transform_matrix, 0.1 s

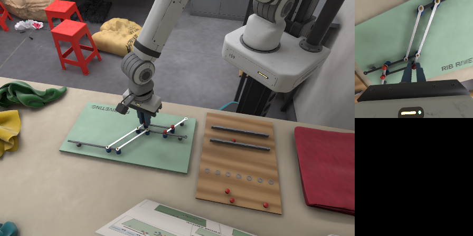R 632 -18 46, 1 0 -100, 41 -91 0, 11. Base. Camera 869 408 650, -42 -47 -77, -76 65 2
matrix: 0.913 0.407 0.006 0.632 0.407 -0.913 0.000 -0.018 0.006 0.003 -1.000 0.046; gripper: 0.011
base: 0.000 0.000 0.000

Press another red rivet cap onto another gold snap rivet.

matrix: 0.913 0.407 -0.003 0.631 0.407 -0.913 -0.001 -0.018 -0.003 0.000 -1.000 0.046; gripper: 0.026
